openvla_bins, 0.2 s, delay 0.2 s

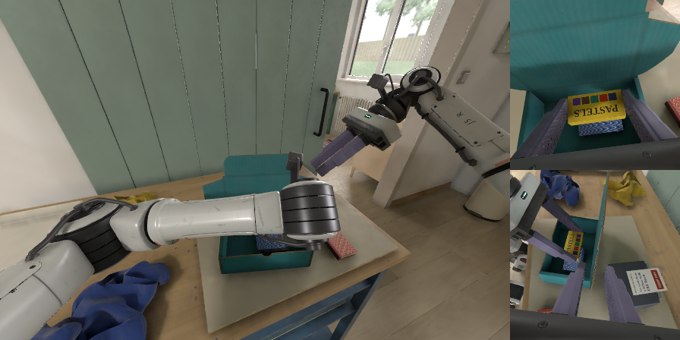R 164 -9 464, -70 64 31, -9 -51 85, 30. L 46 120 461, -6 28 96, 100 -5 8, 83. Base. Camera 451, 0 -86 -51

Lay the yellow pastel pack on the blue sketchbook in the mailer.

128 128 128 128 128 128 60 128 142 136 128 128 128 161 128 128 128
